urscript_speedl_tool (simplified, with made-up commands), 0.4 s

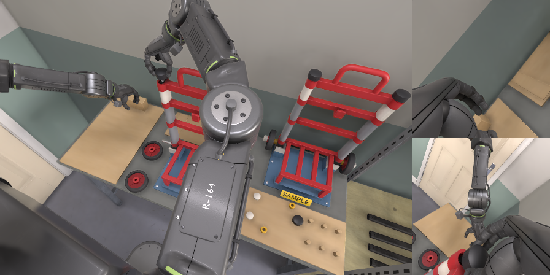R -131 419 515, 0 100 -1, -95 1 31, 28, tips 14 18 105, 20 58 105, 5 59 105, -8 36 47, -18 35 42. L -302 662 615, -2 100 4, -52 2 -85, 29, tips 12 -18 105, 20 -60 105, 6 -61 106, -8 -34 55, -18 -33 50. Base. Camera 890, 0 83 56, 100 0 0

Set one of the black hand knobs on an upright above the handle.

right: speedl(in_tool([0.001, -0.001, 0.010, -0.06, -0.01, 0.00]), a=5)
right: rq_move(212)
right: set_thumb([0.000, 0.000, 0.000])
right: set_index([0.000, 0.000, 0.000])
right: set_middle([0.000, 0.000, 0.000])
right: set_ring([0.000, 0.000, 0.000])
right: set_little([0.000, 0.000, 0.000])
left: speedl(in_tool([0.000, 0.000, 0.000, 0.00, 0.00, 0.00]), a=5)
left: rq_move(162)
left: set_thumb([0.000, 0.000, 0.000])
left: set_index([0.000, 0.000, 0.000])
left: set_middle([0.000, 0.000, 0.000])
left: set_ring([0.000, 0.000, 0.000])
left: set_little([0.000, 0.000, 0.000])
set_base([0.000, 0.000, 0.000])
